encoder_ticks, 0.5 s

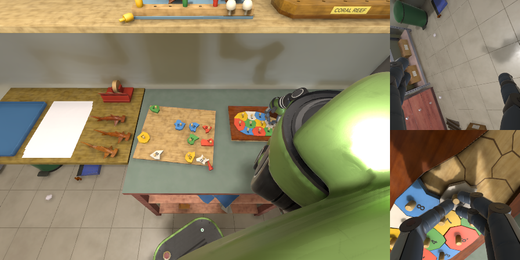R joints 66 25 75 38 -87 110, 368 -704 44, -1 0 -100, -99 -11 1, 3, tips 0 -10 146, 12 12 148, -12 7 146. L joints 85 -12 113 0 -108 -64, 188 525 3, 59 14 -80, -72 -36 -60, 126, tips 0 75 145, 12 -74 147, -12 -74 147. Torso joints 625. Base. Head -32 56. Camera 92 -39 819, 47 -30 -83, -53 -85 0
2799,2333,2905,2475,1059,3300,3,0,-10,146,12,12,148,-12,7,146,3014,1909,3338,2049,815,1325,126,0,75,145,12,-74,147,-12,-74,147,625,0,0,2048,1685,2685

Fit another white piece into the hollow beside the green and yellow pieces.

2799,2333,2904,2475,1060,3300,14,0,-16,146,12,19,148,-12,13,146,3015,1909,3338,2049,815,1325,126,0,75,145,12,-74,147,-12,-74,147,625,0,0,2048,1685,2685
